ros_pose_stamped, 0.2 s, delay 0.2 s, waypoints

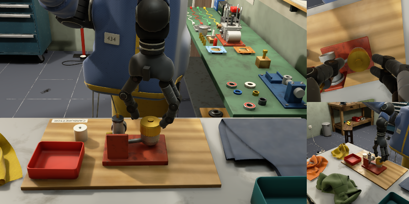R 589 201 122, 0 0 -100, 5 100 0, 58, tips 0 -41 176, 15 40 178, -15 40 178. Camera 1281 349 563, -85 -17 -49, -22 98 3
pose: {position: {x: 0.5885, y: 0.2013, z: 0.1222}, orientation: {x: 0.024, y: 1.000, z: 0.002, w: 0.000}}
gripper: {position: 0.0581}
thumb: {thumb_x: 0.0000, thumb_y: -0.0408, thumb_z: 0.1759}
index: {index_x: 0.0152, index_y: 0.0400, index_z: 0.1778}
middle: {middle_x: -0.0152, middle_y: 0.0395, middle_z: 0.1778}

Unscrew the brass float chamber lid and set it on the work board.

pose: {position: {x: 0.5875, y: 0.2018, z: 0.1046}, orientation: {x: 0.299, y: 0.954, z: 0.001, w: -0.001}}
gripper: {position: 0.0432}
thumb: {thumb_x: 0.0000, thumb_y: -0.0333, thumb_z: 0.1759}
index: {index_x: 0.0152, index_y: 0.0314, index_z: 0.1778}
middle: {middle_x: -0.0152, middle_y: 0.0345, middle_z: 0.1778}
